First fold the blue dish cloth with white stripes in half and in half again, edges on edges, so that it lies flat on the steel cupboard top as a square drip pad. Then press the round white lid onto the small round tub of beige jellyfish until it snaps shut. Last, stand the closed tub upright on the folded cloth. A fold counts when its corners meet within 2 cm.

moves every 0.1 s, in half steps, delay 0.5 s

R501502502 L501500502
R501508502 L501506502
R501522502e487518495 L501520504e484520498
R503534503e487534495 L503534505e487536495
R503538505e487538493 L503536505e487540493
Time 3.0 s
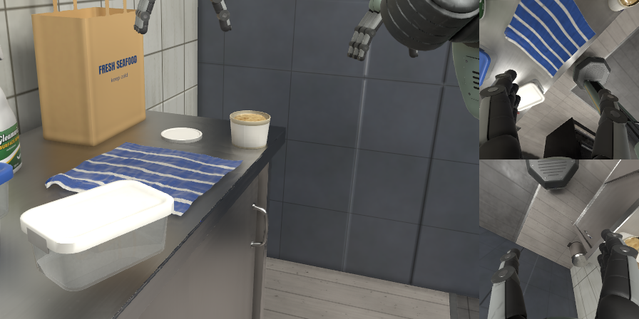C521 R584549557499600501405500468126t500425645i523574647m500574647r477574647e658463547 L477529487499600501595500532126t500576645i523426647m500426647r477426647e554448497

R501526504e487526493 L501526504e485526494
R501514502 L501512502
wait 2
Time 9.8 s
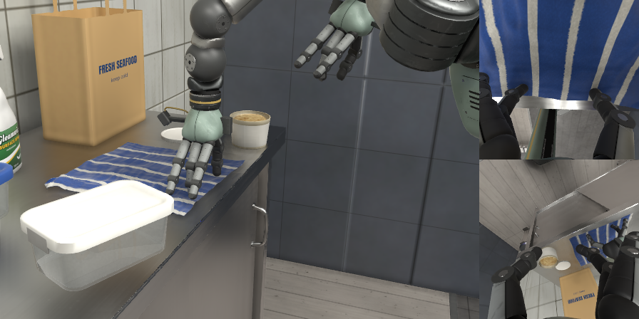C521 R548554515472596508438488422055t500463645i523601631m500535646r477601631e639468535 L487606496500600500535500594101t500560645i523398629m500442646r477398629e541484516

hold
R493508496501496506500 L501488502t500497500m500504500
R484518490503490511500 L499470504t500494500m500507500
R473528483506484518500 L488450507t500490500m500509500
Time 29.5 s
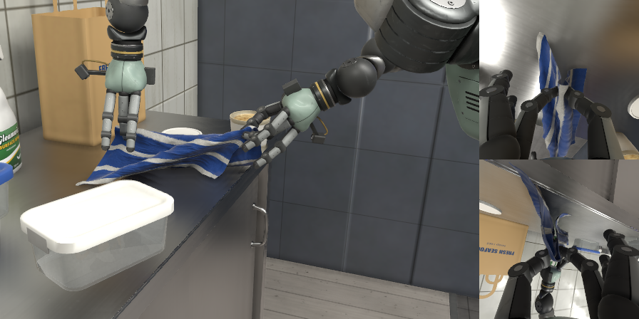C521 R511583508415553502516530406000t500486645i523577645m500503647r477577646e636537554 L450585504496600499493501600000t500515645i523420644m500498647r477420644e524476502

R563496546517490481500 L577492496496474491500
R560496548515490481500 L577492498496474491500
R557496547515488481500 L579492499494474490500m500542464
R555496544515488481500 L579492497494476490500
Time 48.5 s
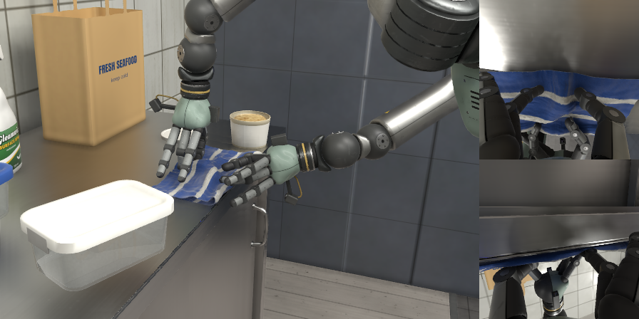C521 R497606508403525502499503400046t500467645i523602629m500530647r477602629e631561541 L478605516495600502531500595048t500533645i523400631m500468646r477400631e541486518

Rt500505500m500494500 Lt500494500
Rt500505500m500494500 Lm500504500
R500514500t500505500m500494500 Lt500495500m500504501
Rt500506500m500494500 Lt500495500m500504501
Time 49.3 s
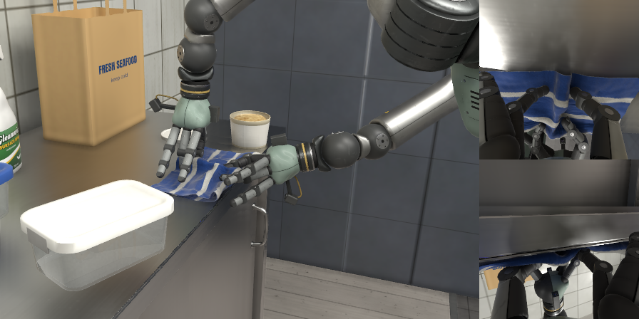C521 R497606508403525502499503400029t500473645i523602629m500520647r477602629e631561541 L478605516495600503531499595031t500526645i523400631m500477646r477400631e541486517

Rm500494499 Lt500496501m500504501
Rt500506500m500495500 Lt500496501
Rt500506500m500495500 L502512500m500504501
Rt500506500m500495500 L502512500t500496500m500504500
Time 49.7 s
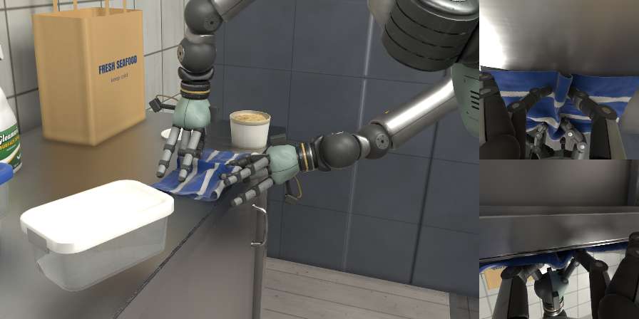C521 R497606508403525502499503400019t500477645i523602629m500514647r477602629e631561541 L478605516495600502531499595020t500521644i523400631m500483646r477400631e541486518

Rt500506500m500495500 Lt500496500m500504500
Rt500501499m500495500 Lt500496500m500504500
R502514500t500502499 Lt500497501m500504501
Rt500508497i500498501m500491496r500499501 Lt500497501
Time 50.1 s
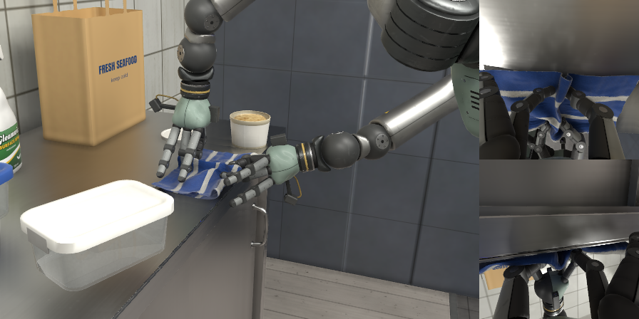C521 R497606508403525502499503400009t500481645i523602629m500508647r477602629e631561541 L478605516495600502531499595011t500516645i523400631m500488646r477400631e541486518

Rt500515495i500495505m500483491r500496503 Lt500502501m500504501
Rt500519492i500494505m500477486r500494505 Lt500495498i500498498m500508497r500498498
Ri500494505r500494505 Lt500489495i500501501m500517491r500501501
Ri500491507r500494505 Lt500483492i500505504m500524486r500505504
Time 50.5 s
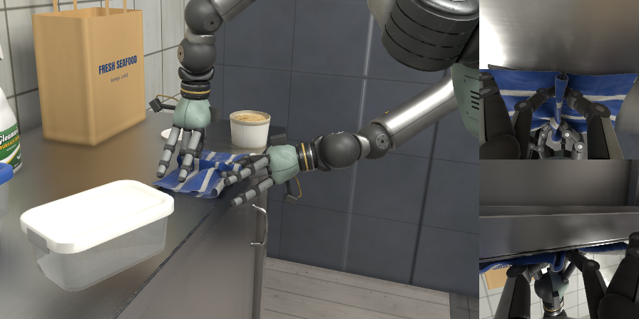C521 R497606508403525502499503400003t500483645i523602629m500504647r477602629e631561541 L478605516495600502531500595002t500512644i523400631m500492646r477400631e541486518

Rr500493505 Li500507505r500507505
Ri500498501r500493504 Li500507505r500507505
Ri500498501r500494504 Lt500484493i500506504m500523487r500506504
Rt500513494i500498502m500485490r500499501 Lt500490495i500502501m500516491r500502501
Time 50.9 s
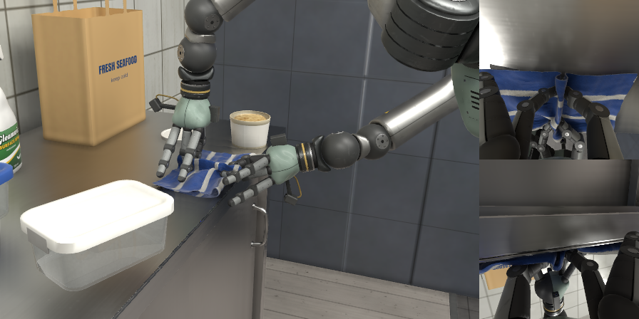C521 R497606508403525502499503400000t500485645i523595636m500503647r477597633e631561541 L478605516495600502531500595000t500512645i523400632m500494646r477400632e541486518

R503512503t500497499i500506495m500506498r500506496 Lt500506499i500495496m500496498r500495496
Rt500482500i500512491m500527500r500512491 Lt500522501i500489492m500476501r500489492
Rt500477501i500508494m500532501r500511492 Lt500526501i500489492m500470501r500489492
R503512503t500475500i500509493m500532500 Lt500528502m500469501
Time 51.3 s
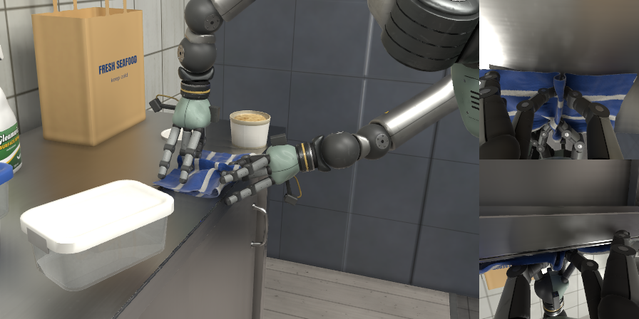C521 R497606507403525502499502400000t500485645i523589640m500503647r477589639e631561541 L478605516495600502531500595000t500511644i523408638m500494646r477408638e541486518

Rt500480499m500523498r500504497 Lt500524501m500475500
Rt500484499m500516498 L501510502t500519500m500482500
Rt500490499
Rt500504500i500501499m500493500r500499501 Lt500502500m500499500
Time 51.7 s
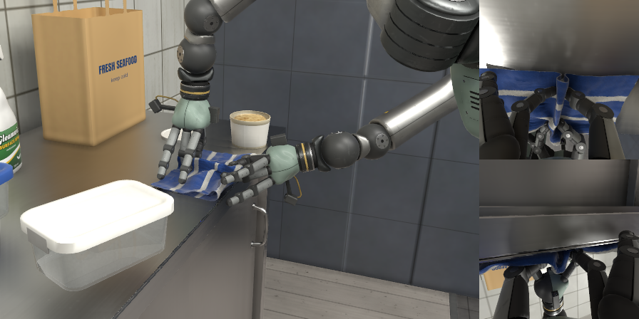C521 R497606507403525501499502400029t500475645i523598633m500522647r477599632e631561541 L478605516495600502531500595026t500523644i523400631m500479646r477400631e541486518

Rt500513499i500498502m500481499r500496503 Lt500490500i500501501m500513500r500501501
Rt500519498i500495504m500472496r500493506 L501508504t500483498i500505504m500523497r500505504
Rt500517498i500493506r500494505 Lt500482498i500508506m500524496r500508506
R502510500t500514498i500493505m500487498r500494505 Lt500485498i500507505r500507505
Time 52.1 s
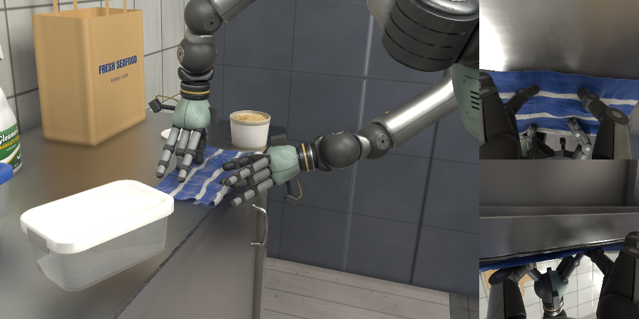C521 R497606507403525502499502400065t500459644i523601631m500542645r477603629e631561541 L478605515495600502531500595062t500540644i523399630m500461645r477399630e541486518

Rt500509500i500494505m500497501r500494505 Li500507505m500506500r500507505
R504510501t500505501i500493504m500502503r500493505 Lt500495501i500507504m500499502r500507504
Ri500494504m500504503r500496503 Lt500499502i500507504m500496503r500507504
Ri500497502r500499500 Lt500500502i500506504r500506504
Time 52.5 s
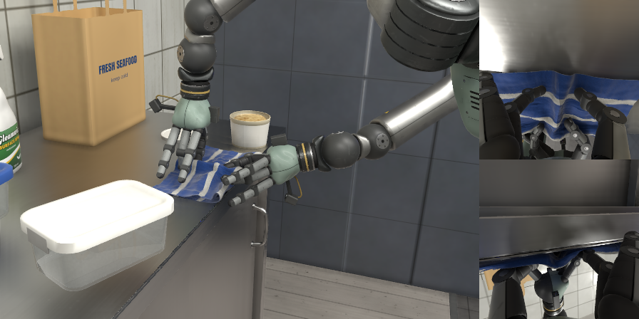C521 R497606508403525502499503400028t500473643i523596635m500518642r477597634e631561541 L478606516495600502531500595031t500528643i523404634m500480643r477404634e541486518

R502510500t500501501m500502501r500502498 Li500502501m500497502r500502501
Ri500502498m500502501r500504497 L502508500i500498499m500497501r500498499
Ri500504497m500502501r500508494 Li500495497m500497501r500495497
Ri500505496m500502501r500509493 L501508502t500501501i500493495r500493495
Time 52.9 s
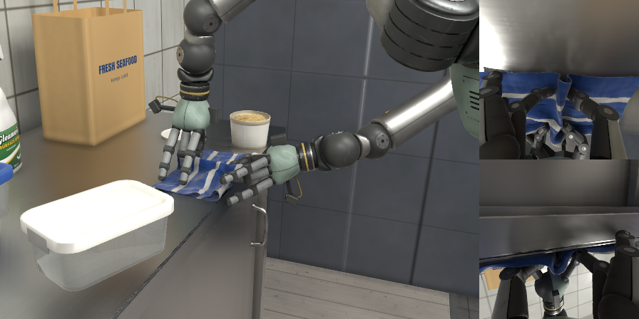C521 R497606508403525502499503400020t500479643i523588640m500517644r477590639e631561542 L478606516495600502531500595018t500519642i523412640m500484644r477412640e541486518

R502508500i500506496 Li500493495r500493495
Ri500505496r500507495 Li500494496m500497501r500494496
R501510502i500504497 Lt500502502i500495497r500495497
Ri500503498r500506495 L500506500i500496497r500496497
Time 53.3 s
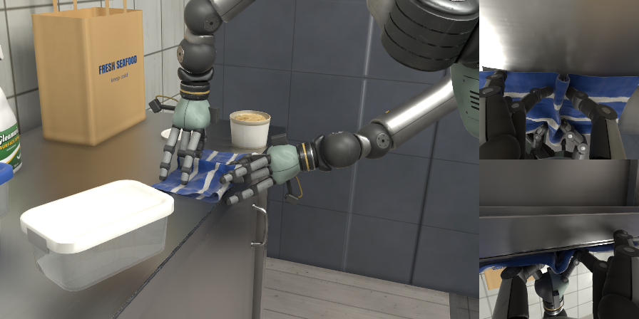C521 R498606508403525502499503400022t500479644i523589639m500519645r477591639e631561542 L478606516495600502531500595020t500519643i523412640m500482645r477412640e541486518

Ri500503498
Li500498498m500498501r500498498
Ri500501499m500501500 L501508502
Ri500501499
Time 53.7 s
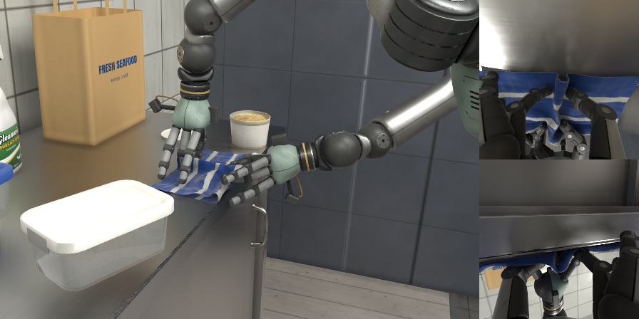C521 R498606507403525502499502400023t500479644i523596635m500519646r477597634e631561542 L478606516495600502531500595020t500519643i523404635m500481645r477404635e541486518

Li500499499r500499499
Ri500501499
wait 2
R501500502 L501500502
R501490502 L501488502
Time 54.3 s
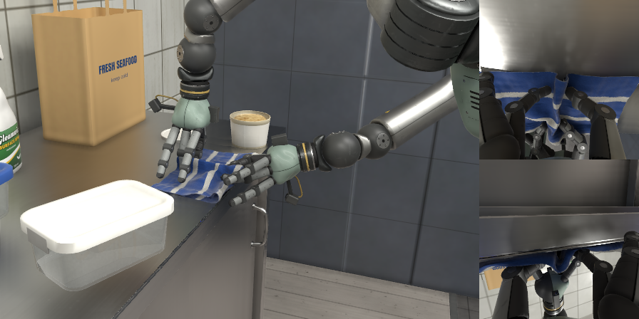C521 R498606508403525502499502400023t500479644i523599632m500520646r477600631e631561542 L478605516495600502531500595022t500519644i523401632m500480646r477401632e541486518

R501480502 L501480502
R503474505 L503474505t500502500i500497497r500497497
R504478507t500496501i500503497m500503501r500502498 L504480507t500506500m500496500
R504488509t500492501m500506501 L504488509t500509500i500497498m500493500r500497498
R502496507t500489501m500509501r500502498 L502496507t500511500i500499500m500490500r500499500
Rt500488500m500511500 L501500504t500512500m500489500
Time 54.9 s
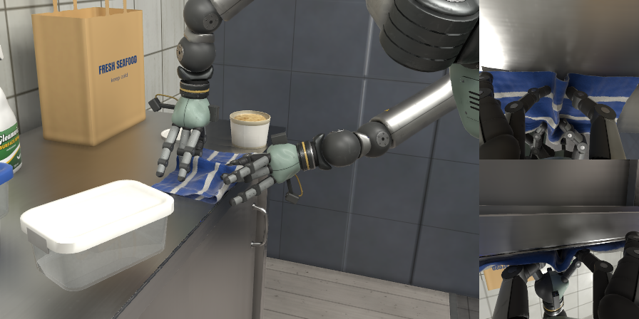C521 R497605508404526502499502400023t500480644i523599632m500520646r477600631e632560543 L477604516495600502531500595024t500520645i523401632m500479646r477401632e542484517

Rt500489500m500510500 Li500501501r500501501
hold
hold
hold
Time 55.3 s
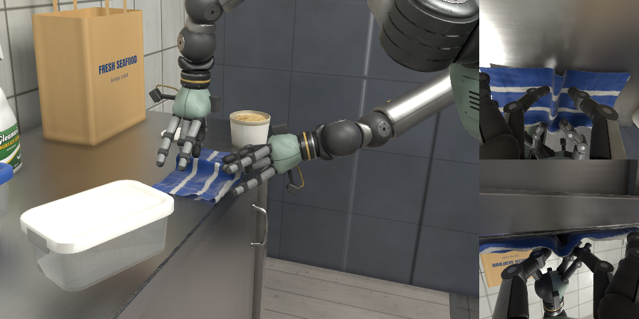C521 R498601509404526502499502400031t500475645i523602629m500524647r477602630e632558544 L478600517495600502531500595035t500526645i523397629m500474646r477397629e543483517

hold
R503504503
hold
hold
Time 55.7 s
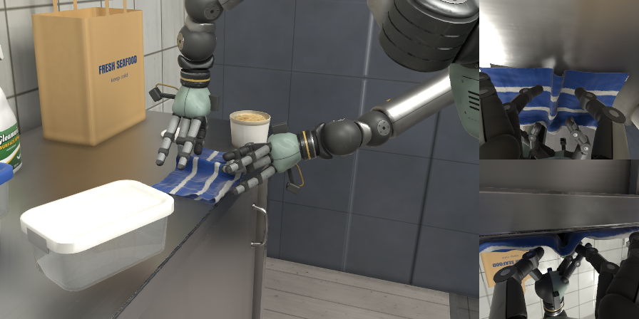C521 R498601509404526502499502400053t500464645i523602629m500535647r477602629e632558544 L478600517495600501531500595053t500536645i523398630m500465646r477398630e544482517

R501504502t500501500m500499500 L501504504t500499500
R501508504t500504500m500496500 L499508506t500496500m500504500
R501508504t500505500m500495500 L499510506t500495500
R501508502t500505500m500495500 L499510506t500495500m500504500
R501506502t500504499i500500501m500494499r500499501 L499508504502498500500t500495500m500504500
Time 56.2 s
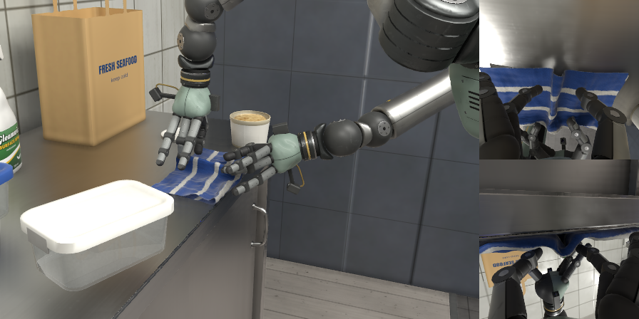C521 R498601509404526502499502400054t500463645i523602629m500535647r477602629e633558544 L478600517495600501531500595054t500537645i523398630m500465646r477398630e544482517

R501504502500498498500t500501500m500499500r500501500 Lt500495500m500504500
Rt500501500m500499500 L501502502500500500500m500504500
R503502503500500500500m500501500 L501502504m500504500
Lt500492498i500502502m500511497r500502502
